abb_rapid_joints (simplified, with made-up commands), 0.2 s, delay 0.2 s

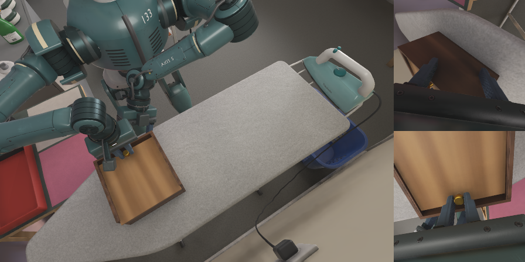R joints 104 51 -90 120 -78 95 -109, 379 -185 242, 0 -1 -100, -3 -100 1, 19. L joints 111 0 -110 120 52 -52 149, 334 -152 186, 41 -52 -75, 1 82 -57, 80. Torso joints 355. Base. Camera 693 -94 813, -40 19 -90, 52 85 -6
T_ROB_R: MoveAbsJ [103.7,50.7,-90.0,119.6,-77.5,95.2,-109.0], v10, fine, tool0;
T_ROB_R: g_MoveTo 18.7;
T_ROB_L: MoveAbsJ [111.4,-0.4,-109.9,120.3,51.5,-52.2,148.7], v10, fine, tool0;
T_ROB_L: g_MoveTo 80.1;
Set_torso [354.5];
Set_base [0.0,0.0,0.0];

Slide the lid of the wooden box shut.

T_ROB_R: MoveAbsJ [103.8,51.0,-89.7,120.7,-76.7,95.3,-108.4], v30, fine, tool0;
T_ROB_R: g_MoveTo 9.8;
T_ROB_L: MoveAbsJ [111.4,-0.4,-110.0,120.2,51.2,-52.5,149.0], v20, fine, tool0;
T_ROB_L: g_MoveTo 80.6;
Set_base [0.1,0.2,0.0];
